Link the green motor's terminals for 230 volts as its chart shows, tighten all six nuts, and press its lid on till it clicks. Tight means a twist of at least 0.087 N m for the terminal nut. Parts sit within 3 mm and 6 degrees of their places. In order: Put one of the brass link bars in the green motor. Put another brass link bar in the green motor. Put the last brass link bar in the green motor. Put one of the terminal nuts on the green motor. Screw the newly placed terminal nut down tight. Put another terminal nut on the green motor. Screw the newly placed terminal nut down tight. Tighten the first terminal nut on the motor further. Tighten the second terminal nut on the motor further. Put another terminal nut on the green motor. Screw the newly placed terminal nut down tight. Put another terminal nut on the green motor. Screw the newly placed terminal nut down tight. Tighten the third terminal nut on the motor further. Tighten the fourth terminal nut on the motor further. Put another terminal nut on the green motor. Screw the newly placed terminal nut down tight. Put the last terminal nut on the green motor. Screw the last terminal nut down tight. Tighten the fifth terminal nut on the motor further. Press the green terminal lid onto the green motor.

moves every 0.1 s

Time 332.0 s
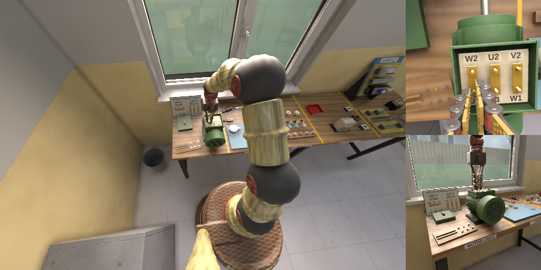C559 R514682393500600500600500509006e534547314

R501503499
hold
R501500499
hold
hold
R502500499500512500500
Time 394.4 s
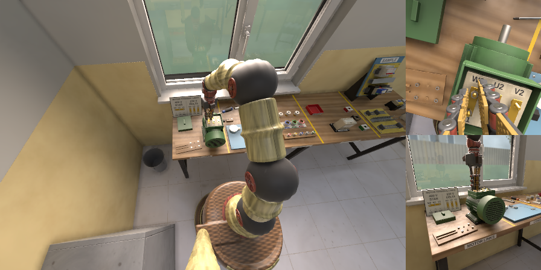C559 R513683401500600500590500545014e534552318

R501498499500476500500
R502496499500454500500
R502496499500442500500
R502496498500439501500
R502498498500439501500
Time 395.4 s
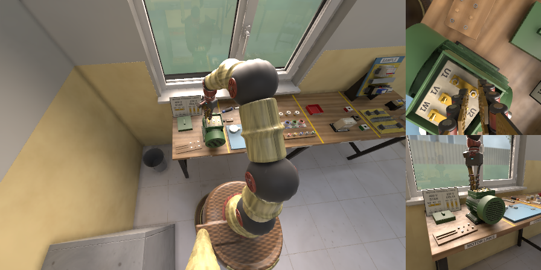C559 R513682401500600500425500566014e534552318

R502498499500439501500
R502498500500439501500
R501498500500439500500
R501498500500439500500
R500498500500439500500
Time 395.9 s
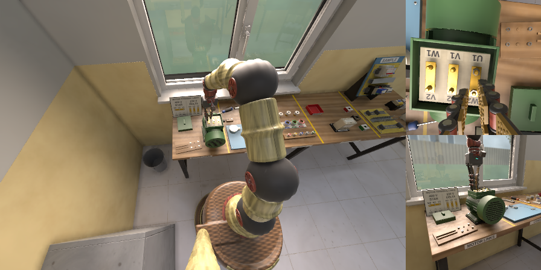C559 R513682401500600500404500474014e534552318

R501498500500440501500
R501498499500440501500
R501499499500439501500
R500499499500439501500
R500500499500439501500
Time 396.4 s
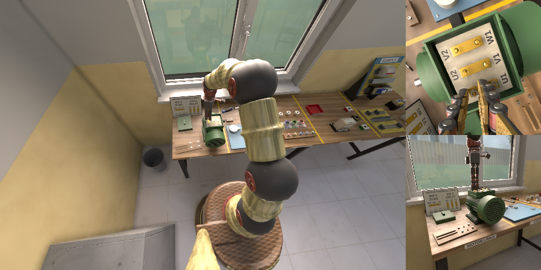C559 R513682401500600499489499401014e534552318

R500501499501439500500
R501501498501439500500
R501500498500439501500
R501499499500443501486
R501499499500464501500
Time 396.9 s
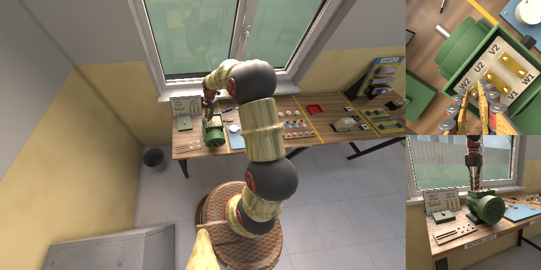C559 R513683401500600500580500440014e534552319

R501499499500486500500
Re498499506
R501498499
hold
hold
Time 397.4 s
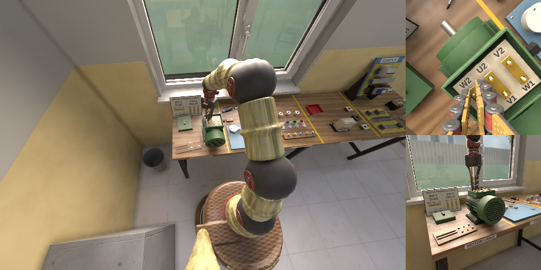C559 R513683401500600499583499444007e533552319

hold
hold
hold
R501497499501524500500
R501498500501548500500
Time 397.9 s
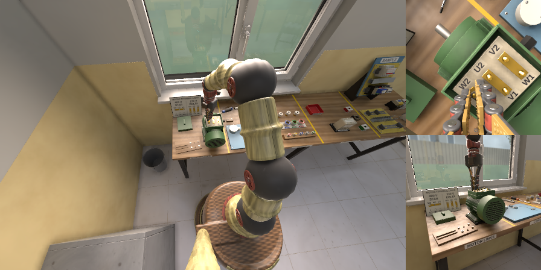C559 R513684401500600500569500428006e533552319

R501498500500560500500
R501497500500561500500
R501497500500561500500
R501497499500561499500
R501498499500561499500
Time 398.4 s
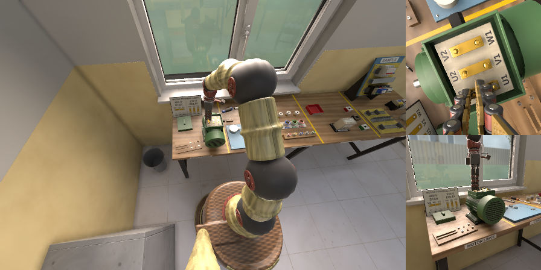C559 R513684401500600500468500405006e533552319

R501498499500561500500
R501497499500561500500
R501497499500561500500
R501497499500560500500
R501497499500561500500
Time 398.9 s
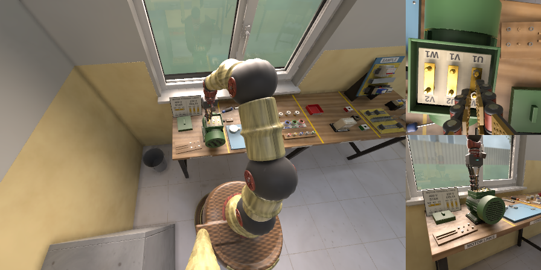C559 R513684401500600500401500484006e534552319

R500497499500561500500
R500498499500561500500
R500498499500561499500
R500498499500561499500
R500498499501561499500
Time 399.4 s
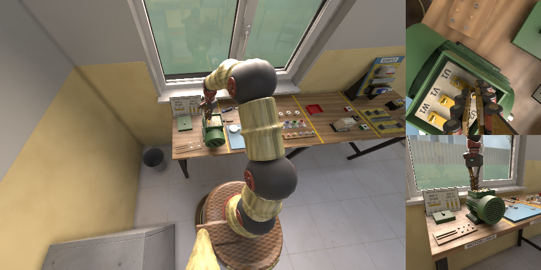C559 R513684401500600499432501574006e533552319

R500497500501561500500
R500498500501561500500
R500498500501561500500
R500498500501560500500
R500497500500560500500
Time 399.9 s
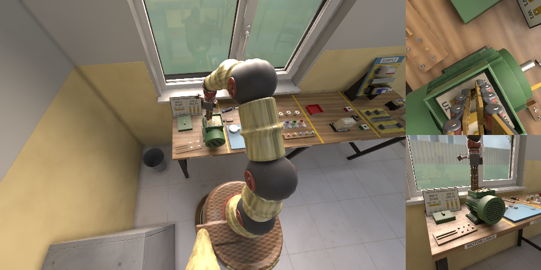C559 R513684401500600500534500594006e533552319

R500497500500561499500
R500496500500557499510
R501496500501537500508
R501496500501515500500
hold
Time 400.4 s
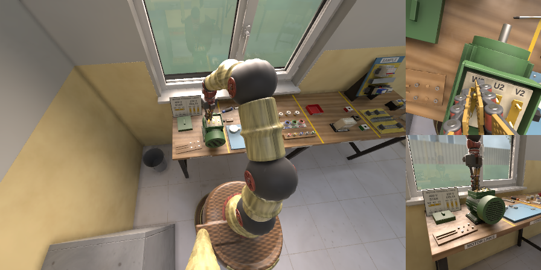C559 R513684400500600500590500544006e534552318

hold
hold
R501498498500495500500
R501498498500475500500
R502496498500454500500
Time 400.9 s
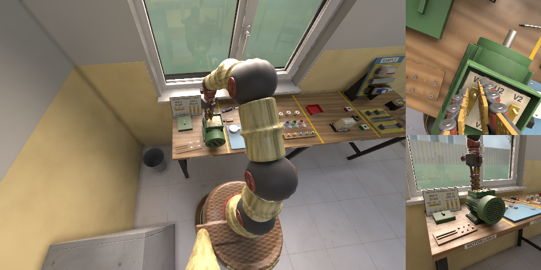C559 R513683401500600500577499563014e533552318

R502496498500442501500
R502497499500439501500
R502498499500439501500
R502498499500439500500
R502498499500439500500
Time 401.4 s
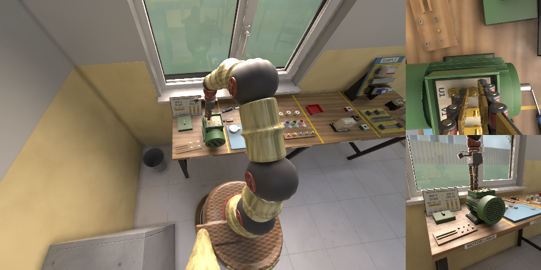C559 R513682401500600500480500598014e534551318

R501498499500439500500
R501498499500440501500
R502499499500439501500
R502499500500439501500
R501498500500439500500
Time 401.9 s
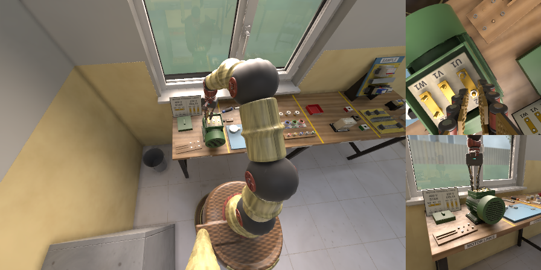C559 R513682401500600500404500528014e534551318

R501498500500439500500
R501498499500439500500
R501498499500440501500
R500498500500439501500
R501498500500439501500
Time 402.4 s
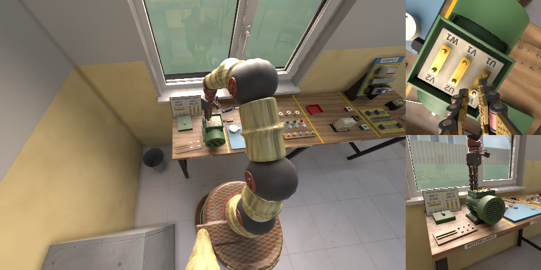C559 R513682401500600500431500428014e534552318

R501499499500439500500
R501500499501439500500
R500500499501439501500
R500500499500439501500
R501500499500440500500
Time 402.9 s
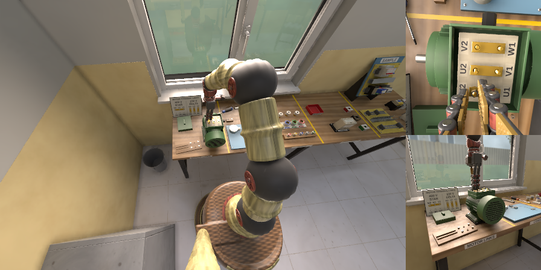C559 R513683401500600500522500402014e534552319

R501501499500440500500
R500500498500443501486
R500499498500463501500
R501498499
R502498499500498500500
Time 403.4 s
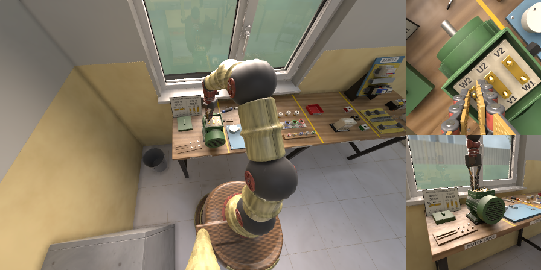C559 R513684401500600500583499444008e533552319

hold
hold
hold
hold
hold
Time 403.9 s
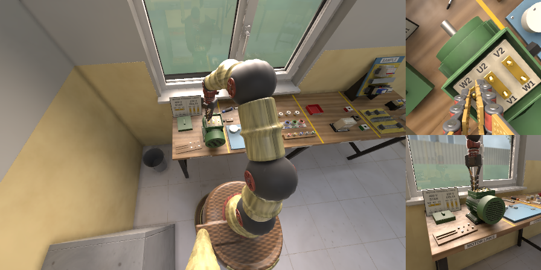C559 R513684401500600499583499444006e533552319

hold
R501498500501524500500
R501498500501548500500
R501498500500560500500
R501498500500561500500
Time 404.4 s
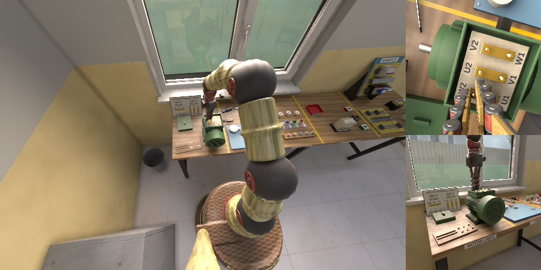C559 R513684401500600500542500409006e533552319

R501498500500561499500
R501498499500560499500
R501498499500560500500
R501498499500561500500
R501498499500561500500
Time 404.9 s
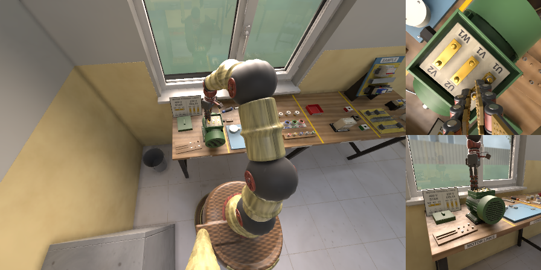C559 R513684401500600500431500428006e533552319

R501498499500561500500
R501498499500561500500
R501498499500561499500
R501498499500561499500
R500498499500561500500
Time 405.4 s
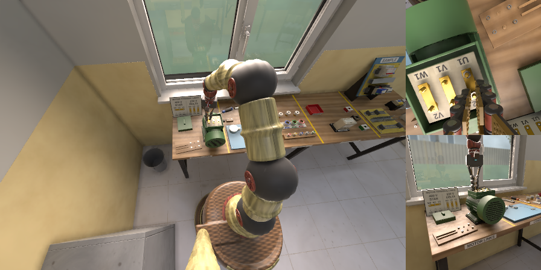C559 R513684401500600500404500528006e534552319

R500498499501561500500
R500498499501561500500
R500498499500561500500
R500498500500561500500
R500498500500560500500
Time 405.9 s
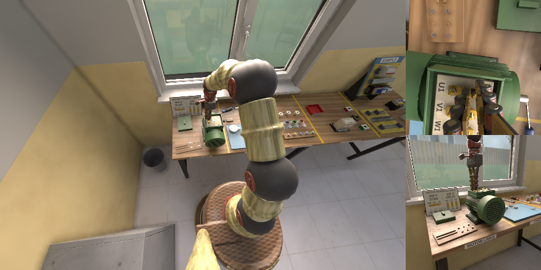C559 R513684401500600500481500598006e534552319

R500498500500560499500
R500498500500561499500
R500498500501561499500
R500497500501561499500
R501496500501557500510
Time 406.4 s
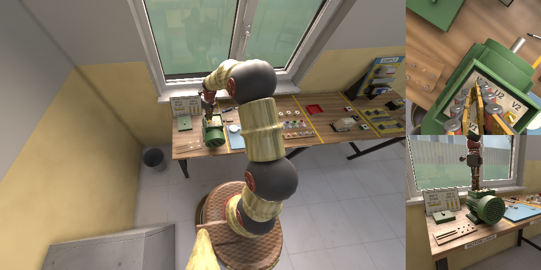C559 R513684401500600500578500563006e533552319

R501496500500537500508
hold
hold
R501497499501500500500
R501499498
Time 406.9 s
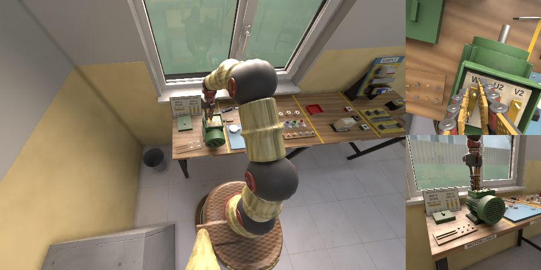C559 R513683401500600500590500544014e534552318

R501499499500496500500
R501497499500475500500
R502496499500453500500
R502495498500442501500
R502496498500440501500
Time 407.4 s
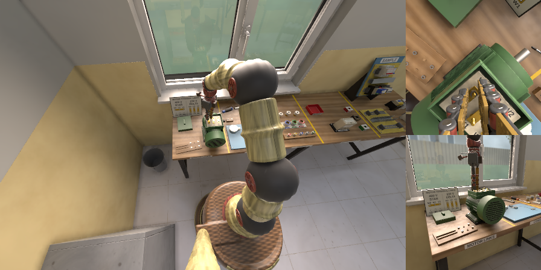C559 R513682401500600500544500590014e534552318

R502498499500439501500
R502499499500439500500
R501499499500439500500
R501498499500439501500
R502498499500439501500
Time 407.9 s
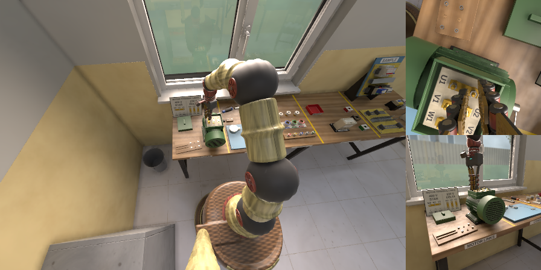C559 R513682401500600500441500581014e534552318

R502498500500439501500
R501498500500439500500
R501498500500439500500
R501498499500439501500
R501498499500440501500
